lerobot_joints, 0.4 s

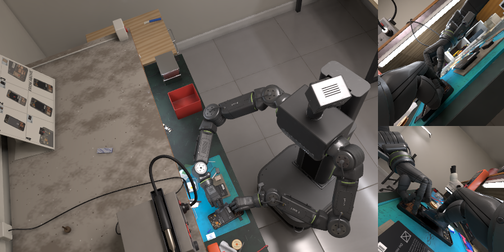R joints 61 39 -71 83 138 -39 -77, 560 -34 46, 12 60 -79, 15 77 61, 0, tips 11 31 106, 15 40 105, 5 38 52, -8 36 47, -18 35 43. L joints 32 31 -60 116 -13 -42 56, 516 -18 13, 56 -34 -75, -64 39 -66, 0, tips 17 -37 67, 14 -40 105, 5 -37 63, -8 -34 56, -19 -32 50. Torso joints 560. Base. Camera 790 431 1657, -20 -48 -85, -78 61 -16
{"right_j1.pos": 60.9, "right_j2.pos": 39.5, "right_j3.pos": -71.3, "right_j4.pos": 82.8, "right_j5.pos": 138.4, "right_j6.pos": -39.4, "right_j7.pos": -76.9, "right_grip.pos": 0, "right_thumb_x.pos": 11.0, "right_thumb_y.pos": 31.0, "right_thumb_z.pos": 105.9, "right_index_x.pos": 14.7, "right_index_y.pos": 40.3, "right_index_z.pos": 104.6, "right_middle_x.pos": 5.1, "right_middle_y.pos": 37.5, "right_middle_z.pos": 52.3, "right_ring_x.pos": -8.5, "right_ring_y.pos": 35.9, "right_ring_z.pos": 47.1, "right_little_x.pos": -18.2, "right_little_y.pos": 34.7, "right_little_z.pos": 43.0, "left_j1.pos": 31.7, "left_j2.pos": 31.3, "left_j3.pos": -60.3, "left_j4.pos": 116.0, "left_j5.pos": -12.9, "left_j6.pos": -41.9, "left_j7.pos": 56.4, "left_grip.pos": 0, "left_thumb_x.pos": 17.3, "left_thumb_y.pos": -36.9, "left_thumb_z.pos": 67.4, "left_index_x.pos": 14.4, "left_index_y.pos": -40.2, "left_index_z.pos": 104.6, "left_middle_x.pos": 5.0, "left_middle_y.pos": -36.9, "left_middle_z.pos": 62.6, "left_ring_x.pos": -8.2, "left_ring_y.pos": -33.5, "left_ring_z.pos": 55.6, "left_little_x.pos": -18.6, "left_little_y.pos": -32.3, "left_little_z.pos": 50.4, "t1.pos": 559.6, "forward.pos": 0.0, "left.pos": 0.0, "turn_left.pos": 0.0}

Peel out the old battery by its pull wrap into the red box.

{"right_j1.pos": 61.6, "right_j2.pos": 39.5, "right_j3.pos": -71.4, "right_j4.pos": 82.9, "right_j5.pos": 138.2, "right_j6.pos": -39.5, "right_j7.pos": -75.9, "right_grip.pos": 0, "right_thumb_x.pos": 14.8, "right_thumb_y.pos": 57.8, "right_thumb_z.pos": 95.0, "right_index_x.pos": 18.2, "right_index_y.pos": 20.6, "right_index_z.pos": 94.3, "right_middle_x.pos": 5.1, "right_middle_y.pos": 37.5, "right_middle_z.pos": 53.1, "right_ring_x.pos": -8.9, "right_ring_y.pos": 35.4, "right_ring_z.pos": 47.5, "right_little_x.pos": -17.8, "right_little_y.pos": 34.3, "right_little_z.pos": 43.3, "left_j1.pos": 31.4, "left_j2.pos": 31.0, "left_j3.pos": -60.8, "left_j4.pos": 114.4, "left_j5.pos": -12.9, "left_j6.pos": -41.4, "left_j7.pos": 56.5, "left_grip.pos": 0, "left_thumb_x.pos": 17.3, "left_thumb_y.pos": -36.9, "left_thumb_z.pos": 66.6, "left_index_x.pos": 20.4, "left_index_y.pos": -18.2, "left_index_z.pos": 92.6, "left_middle_x.pos": 5.0, "left_middle_y.pos": -36.9, "left_middle_z.pos": 62.6, "left_ring_x.pos": -8.2, "left_ring_y.pos": -33.6, "left_ring_z.pos": 55.5, "left_little_x.pos": -18.6, "left_little_y.pos": -32.3, "left_little_z.pos": 50.3, "t1.pos": 558.5, "forward.pos": -0.1, "left.pos": 0.0, "turn_left.pos": 0.0}
